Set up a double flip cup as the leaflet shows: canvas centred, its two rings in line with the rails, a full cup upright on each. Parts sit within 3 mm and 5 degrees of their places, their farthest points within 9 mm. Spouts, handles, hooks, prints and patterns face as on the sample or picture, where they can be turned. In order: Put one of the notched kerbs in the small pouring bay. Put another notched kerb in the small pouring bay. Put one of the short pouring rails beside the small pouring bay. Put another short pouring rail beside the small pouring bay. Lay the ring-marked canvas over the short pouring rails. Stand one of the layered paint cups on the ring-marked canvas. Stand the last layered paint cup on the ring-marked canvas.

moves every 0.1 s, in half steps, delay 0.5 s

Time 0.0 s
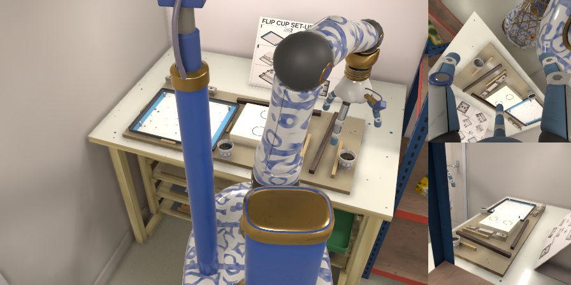C542 R580677456500600499400500507142t500418647i571541647m429541647e533590394

hold
B501503499
B503509495
B506519490
B509529485
B512538481
B515545477
B517552473
B519557470
B520561468
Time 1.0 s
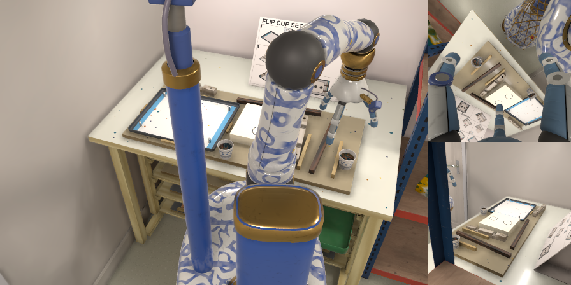C542 R577677456499600499400499509142t500418647i571541647m429541647e530590396

B521563467
B521563467
B521562467
B520560468
B519556471
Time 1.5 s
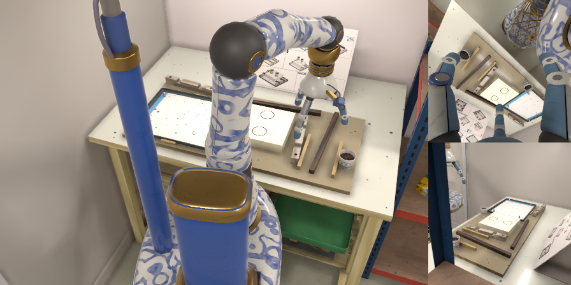C542 R558677462499600499402500518142t500418647i571541647m429541647e507590406

B517552474
B514544477
B512537481
B509528485
B506519490
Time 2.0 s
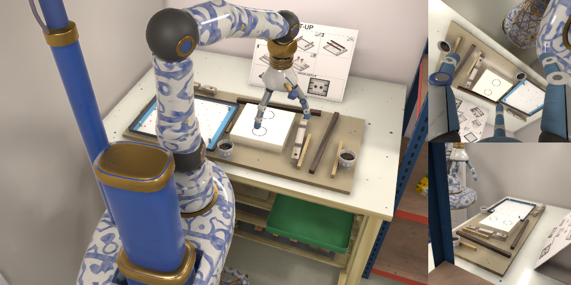C542 R535677472499600499405500530142t500418647i571541647m429541647e477590422

hold
hold
hold
hold
hold
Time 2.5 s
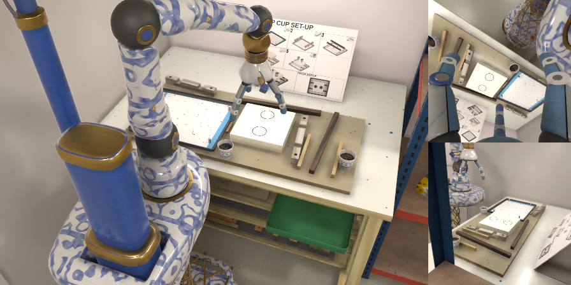C542 R521677480499600499407500537142t500418647i571541647m429541647e459590435

R509500505498500499500t500504500i496498500m504498500
R516502508497500495500t500510500i492495500m508495500
R512502510t500512500i490494500m510494500
R505500504t500510500i491495500m509495500
Rt500507500i491495500m509495500
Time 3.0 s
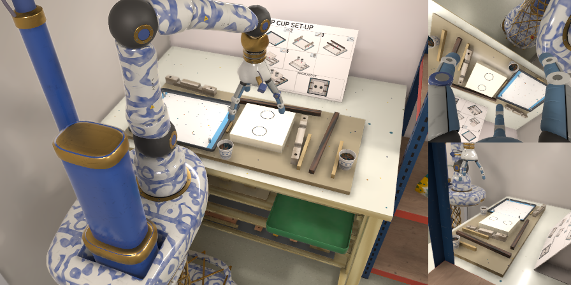C542 R521677480499600499407500537142t500418647i571541647m429541647e457590436

Rt500505500i491495500m509495500
Rt500505500i491495500m509495500
Rt500506500i491495500m509495500
Rt500507500i491495500m509495500
R505500504498500499500t500508500i491495500m509495500
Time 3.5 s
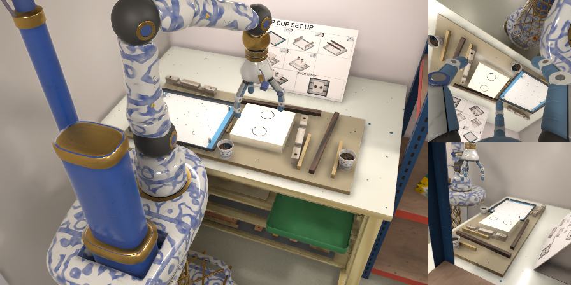C542 R523677481502600498407502537122t500431647i560535647m440535647e458590439

R517502511497500495500t500508500i490494500m510494500
R533506522495500491500t500508500i490494500m510494500
R553514536490500487500t500508500i490494500m510494500
R570528547489498485500t500508500i495497500m505497500
R581546559487496484500t500511500i495497500m505497500e551514602
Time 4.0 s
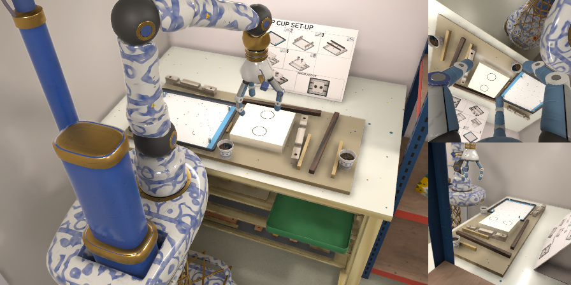C542 R523677481502600498407502537093t500442647i545526647m455526647e458590439

R589566565490494487500t500512499e571524600
R590588566495494491500t500503499i494497498m506497498e590538592
R586608565498492496500t500508498i486492496m514492496e599550581
R577624561503494500500t500503500i499500500m501500500e607560565
R565628553507496504500t500506499i496498499m504498499e605564545
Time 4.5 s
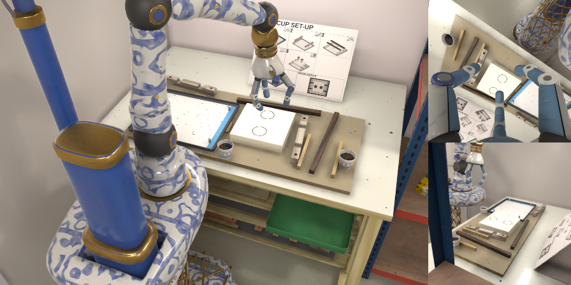C542 R536681490511599490407514535065t500454647i533519647m467519647e463590453

R548622545512498505500t500500501i507504502m493504502e595564526
R535604536515498504500e578558512
R525580526515500504500e560546503
R514552517510502503500i502501500m498501500e540530499
R506524508
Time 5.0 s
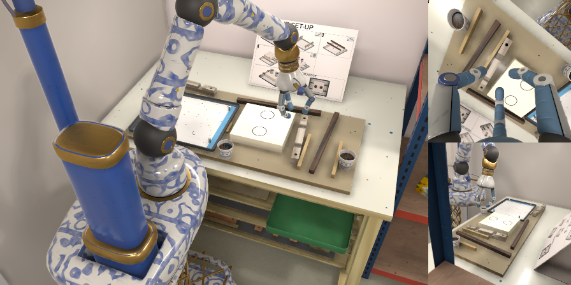C542 R557708506515598487406518530045t500466646i524514645m476514645e486601477

R502506501503500500500
hold
hold
R500502500
R498508499
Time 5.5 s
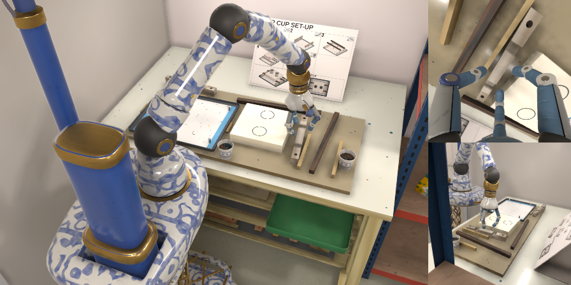C542 R564729514510599495406511531053t500466647i530517647m470517647e505615481

R497518497
R495528496
R495536496
R498532499
R500524500
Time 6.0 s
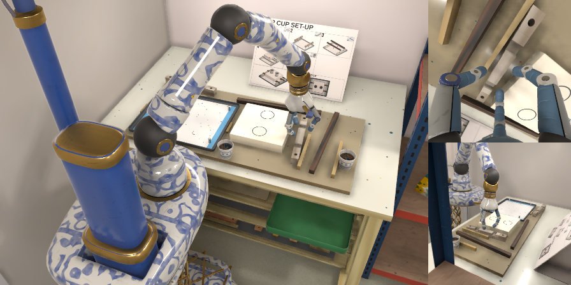C542 R564730514510599496406511531053t500466647i530517646m470517646e506615481

R500512500
hold
hold
Rt500506500i495497500m505498500
Rt500511500i491494500m509495500
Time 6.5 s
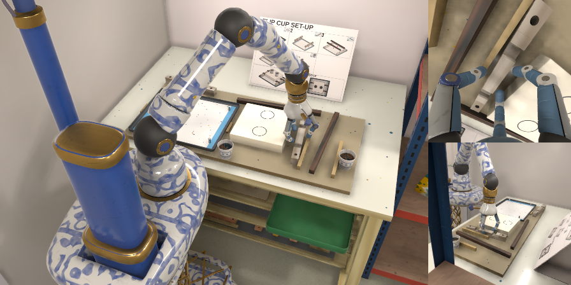C542 R563737513510599496406511531053t500466647i530517646m470517646e508618482

Rt500503499i497498499m503498499
Rt500506498i493496498m508496498
Rt500507498i491495497m509495497
hold
hold
Rt500506499
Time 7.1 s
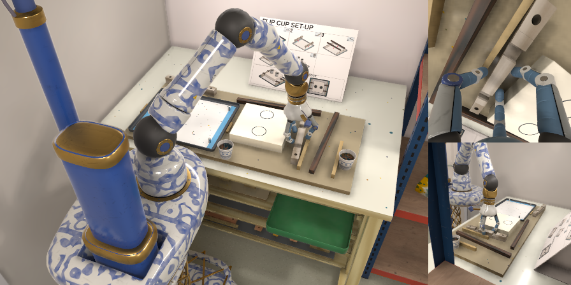C542 R564738513510599496406511531044t500470647i526515647m474515647e509619483

Ri496497499m504496499
Rt500506498
Rt500506498
hold
hold
R500488500
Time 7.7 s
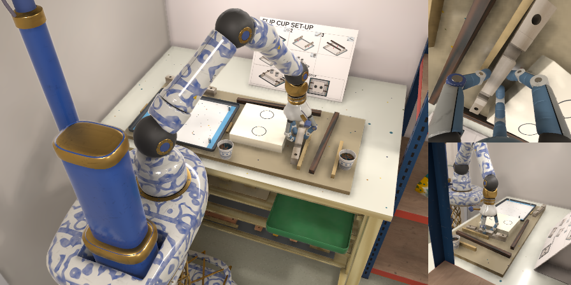C542 R563738513510599496406511531029t500475646i518512645m482512645e509619483

R497472500
R489452504
R475440508
R452444518500502500500
R429456527
R407470535500504500500
R397480540
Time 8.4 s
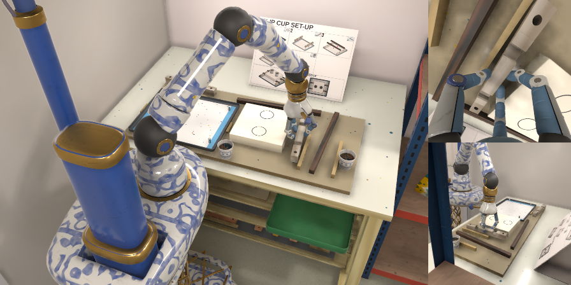C542 R563734513510599496406511531028t500475646i517512645m483512645e508617482

R395486540500504503500
R393488542500504503500
R392488541
R392488541499504502500
R395494540
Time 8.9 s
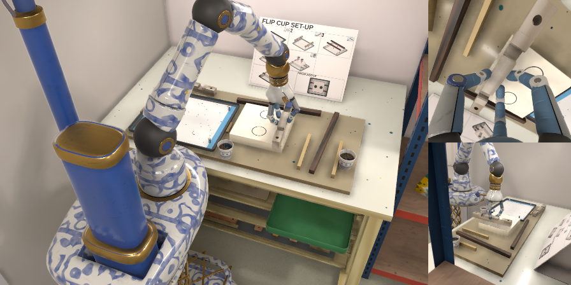C542 R546723519511599497406512533028t500475646i517512645m483512645e495607481

R396502541502504501500
R401518538
R412532534500502503500
R432542527499502502500
R452542518
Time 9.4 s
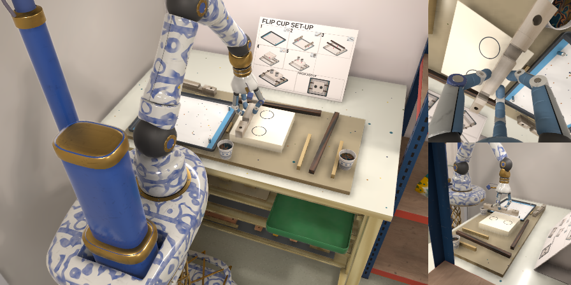C542 R518720530511599496407511536028t500475646i517512645m483512645e481601482

R475530508
R492518504502500501500
R499510502
hold
hold
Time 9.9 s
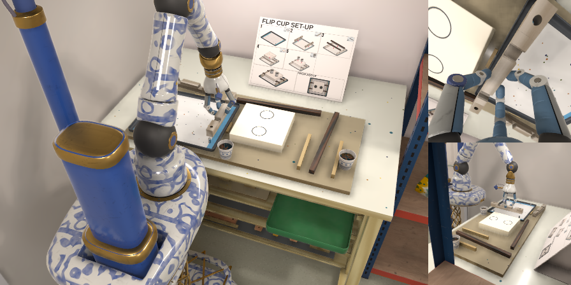C542 R496727538510599495408511538028t500475646i517512645m483512645e473602489

hold
hold
R501500498
R504500498
R505504497
R504510498
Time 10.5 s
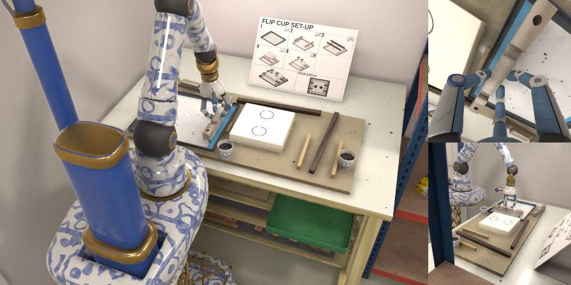C542 R494731539510599496408511538028t500475646i517512645m483512645e472604493

R501516498
R501518498
R501518498
R500518500
R500514500
R500510500
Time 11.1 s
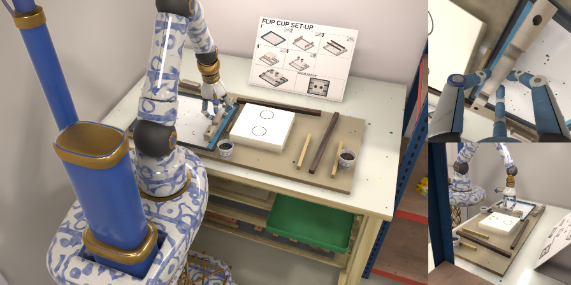C542 R495732538510599496408511538028t500475646i517512645m483512645e473605493

hold
hold
hold
Rt500505498i498497498m503497498
Rt500501499i502499500m498499500
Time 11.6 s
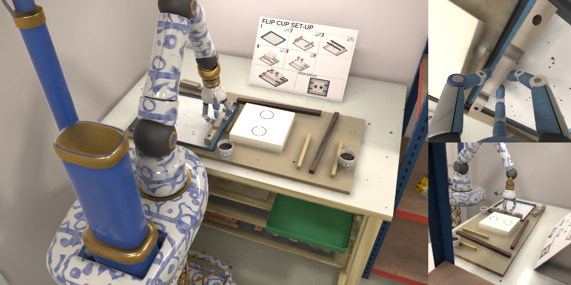C542 R495737538510599496408511538028t500475646i517512645m483512645e474607496

Rt500497500i507502501m494502501
Rt500496500i508503501m492503501
Rt500496500i508503501m492503501
Ri504501501m496502501
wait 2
R500490500t500497500i503502500m497501500
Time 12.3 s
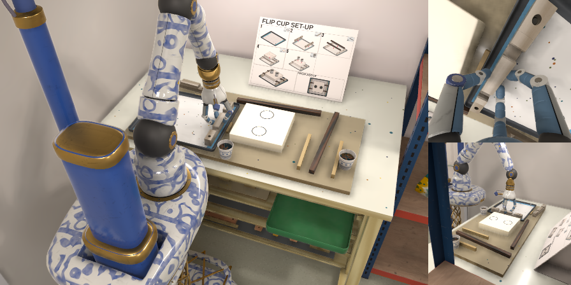C542 R495737538510599496408511538031t500474646i519513645m481513645e474607496

R500480500t500496500i504502500m496502500
R496468505499498502500e487486487
R492460516499496502500e486486486
R483462540499492502500
R476470561500488503500
R468478580500484503500
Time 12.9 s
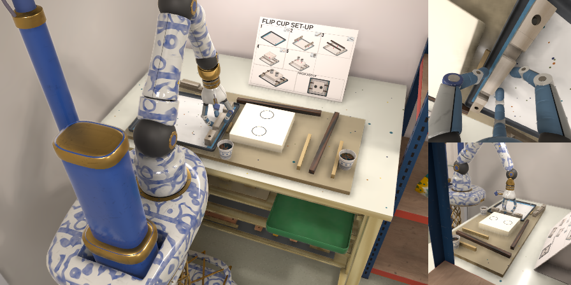C542 R495737538510599496408511538044t500470646i526515647m474515647e474607496

R462484590502484504500
R458490598501482506500
R460494599501482506500
R460498599502482504500
R460502596503482505500
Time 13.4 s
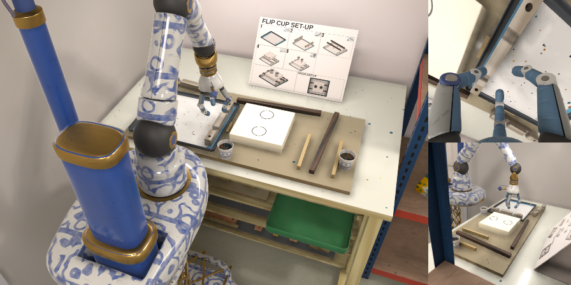C542 R492727546509600496406510533052t500466646i530517647m470517647e471605494

R460506596503482505500
R463510596503482505500
R462514593502482504500
R466516586502484504500
R471516570503488503500
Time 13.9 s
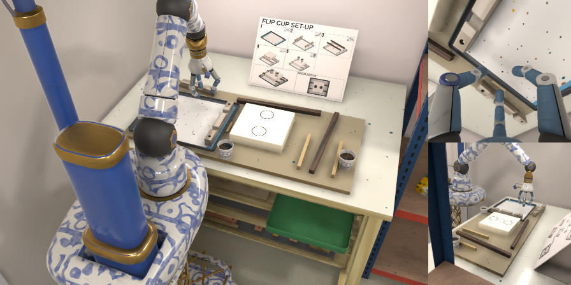C542 R481725571505600497402506518052t500466646i530517647m470517647e471615506

R482512547503492503500
R491506524
R496502507502498501500
hold
hold
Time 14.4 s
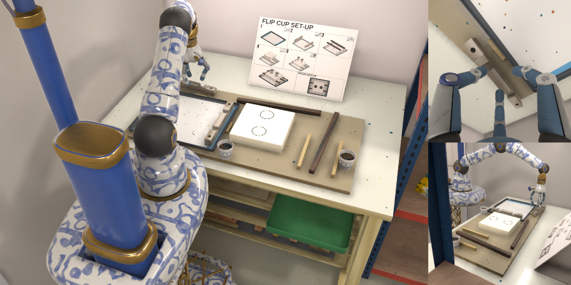C542 R471728595501600498400501502052t500466646i530517647m470517647e468634521

R502508501503500500500
R503520503
R503532505
R503538505
R500534503
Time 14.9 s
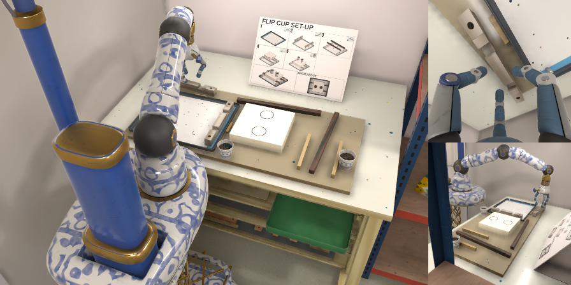C542 R468730601500600499400500498052t500466646i530517647m470517647e467642525

R500526500
R500514500
hold
hold
hold
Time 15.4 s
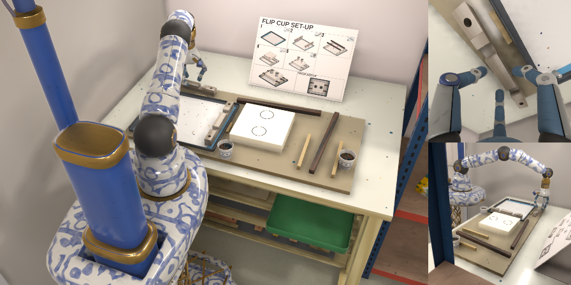C542 R468736602500600500400500498052t500466646i530517647m470517647e467645526

Rt500505500i495498500m505497500
Rt500510500i490495500m510494500
Rt500503500i498499499m502499499
Rt500504499i494496498m506496498
Rt500501500i498499500m503498500
Rt500504501
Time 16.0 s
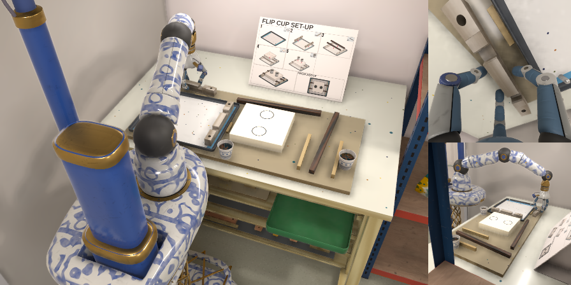C542 R468739602500600500400500498052t500466646i530517647m470517647e467647527

Rt500503501i502501501m503499501
Rt500499500i499500500m501500500
Rt500502498i494497498m505497497
Ri495497498m504498498
Rt500503499i495497498m504498498
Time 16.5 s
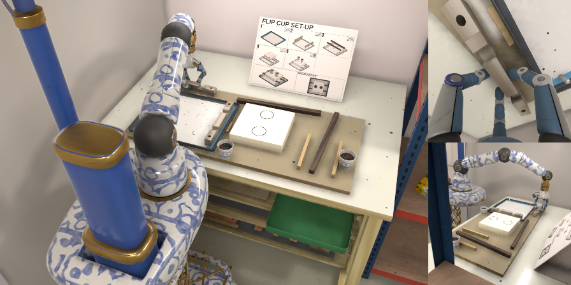C542 R468739602500600500400500498036t500474646i522513646m478513646e467647526

Rm504499499
hold
Ri495497499
hold
R500492500m504499499
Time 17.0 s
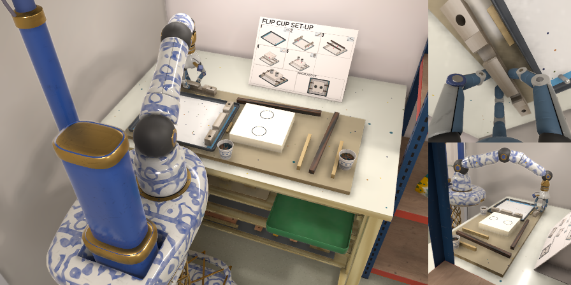C542 R468739602500600500400500498032t500476646i522513646m480510646e467647527

R498482499500502500500i494497498
R495468493502506501500t500503500
R487460487502514501500t500503499
R482460480500522500500m505498498
R475472474500528500500i493496497
R471482469500534500500
R468490466500536500500m503501499
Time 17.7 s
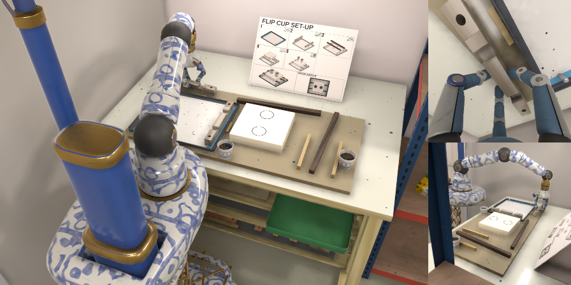C542 R468738602500600500400500498031t500476646i522512647m481510646e467646526

R470492467499536502500
R468494466499536502500m503502500
R468494466499538502500
R468494466500538500500m504503499
R468494466499536502500
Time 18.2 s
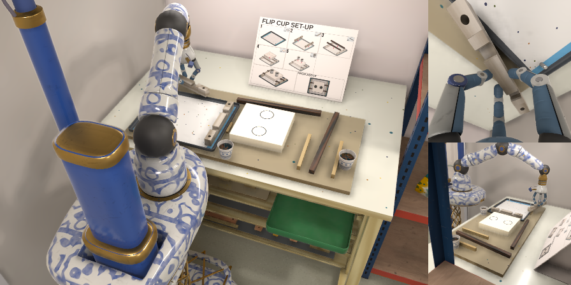C542 R463730597500600501402500519028t500478645i522513647m482508645e464634521

R470494467499536502500
R470494467499536502500m503500499
R470494467500536500500
R468496466500536500500
R468496466499536502500
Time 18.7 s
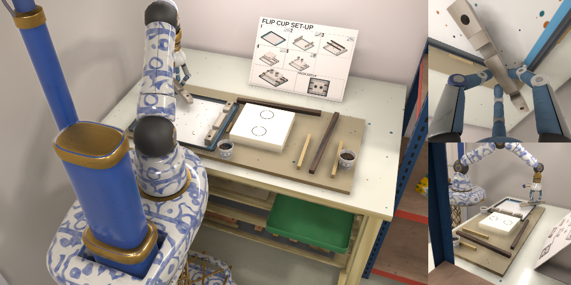C542 R455728588500600501414499551029t500478645i522513647m482508645e459625516

R468498466499536502500
R470500467499536502500
R470500467500536500500
R468502466497536500500
R470502467499536502500
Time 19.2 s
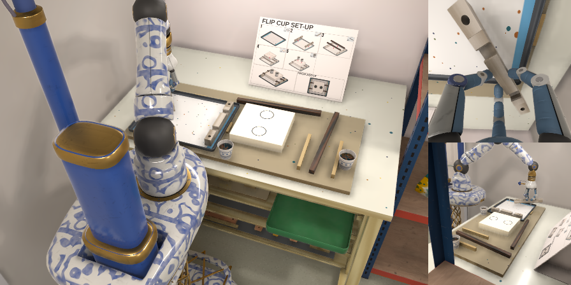C542 R448727580500600501433499574028t500478645i522513647m482508645e453618511

R471504469499534502500
R476508473500528500500m504501499
R480512481500522500500
R487514487500514500500
R494514495e487506503
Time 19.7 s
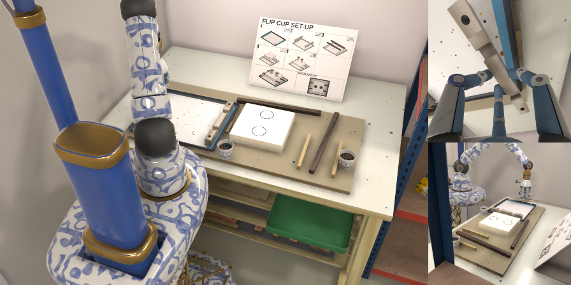C542 R440727571500600501461499592028t500478645i522513647m482508645e446614506

R498510499e490506502
hold
hold
hold
R501500498500500503500
